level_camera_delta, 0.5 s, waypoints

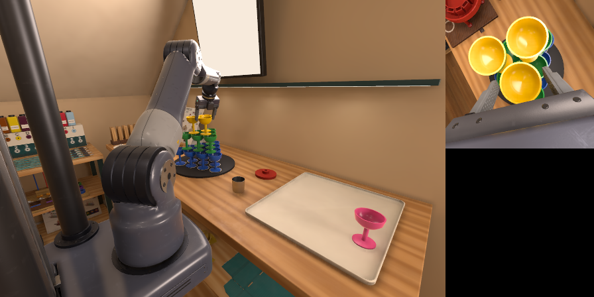R -97 164 1059, -21 88 42, 89 0 46, 84. Base. Camera 445, -1 30 95, 100 2 0

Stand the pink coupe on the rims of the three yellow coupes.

R534482460501504499503 B500500500
